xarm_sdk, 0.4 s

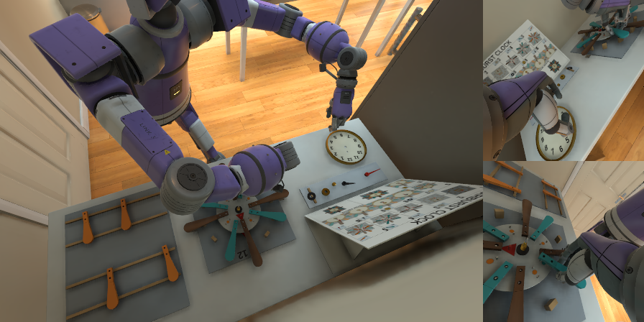R 367 -42 48, 0 0 -100, -88 -48 0, 13, tips 15 33 124, 24 60 125, 6 62 126, -10 43 56. L 476 317 119, 0 0 -100, -59 81 0, 21, tips 17 -21 107, 17 -72 108, 6 -43 74, -10 -40 66. Base. Camera 545 -303 785, -28 38 -88, 77 63 3
right.set_servo_cartesian([366.6, -42.2, 48.0, 179.9, 0.1, -61.2])
right.set_gripper_position(119)
right.move_thumb(15.2, 32.5, 124.2)
right.move_index(23.6, 60.1, 125.3)
right.move_middle(6.1, 61.8, 125.5)
right.move_ring(-9.8, 42.8, 55.8)
left.set_servo_cartesian([475.6, 317.0, 119.3, 179.8, 0.2, -144.2])
left.set_gripper_position(189)
left.move_thumb(16.9, -21.4, 106.6)
left.move_index(16.8, -72.2, 107.9)
left.move_middle(6.3, -43.3, 73.8)
left.move_ring(-10.1, -39.9, 65.9)
base.move(0.0, 0.0, 0.0)

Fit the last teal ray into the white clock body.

right.set_servo_cartesian([366.4, -41.5, 38.8, 179.9, 0.1, -58.6])
right.set_gripper_position(3)
right.move_thumb(16.0, 44.3, 120.7)
right.move_index(22.7, 55.2, 123.8)
right.move_middle(6.4, 56.2, 122.9)
left.set_gripper_position(192)
left.move_thumb(17.0, -20.7, 106.6)
left.move_index(16.8, -72.3, 107.8)
left.move_middle(6.3, -43.5, 73.3)
left.move_ring(-10.0, -39.9, 66.0)
base.move(0.1, -0.3, 0.0)
